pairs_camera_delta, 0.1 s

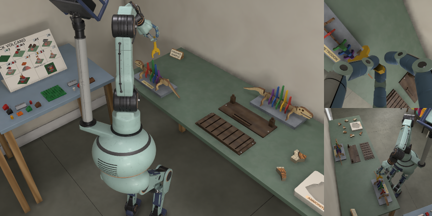R -45 -410 2031, 50 43 75, 82 3 -57, 9, tips 0 -7 146, 17 10 147, -7 9 145. Base. Camera 1282, -5 -77 -64

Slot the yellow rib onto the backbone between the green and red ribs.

position x=-28 y=+3 z=+28 rotation rx=+0.2 ry=-0.5 rz=+0.5 grip=-9 thumb thumb_x=+0 thumb_y=+8 thumb_z=-4 index index_x=+0 index_y=+0 index_z=+0 middle middle_x=+4 middle_y=-7 middle_z=-3 | base forward=+0 left=+0 turn_left=+0.0
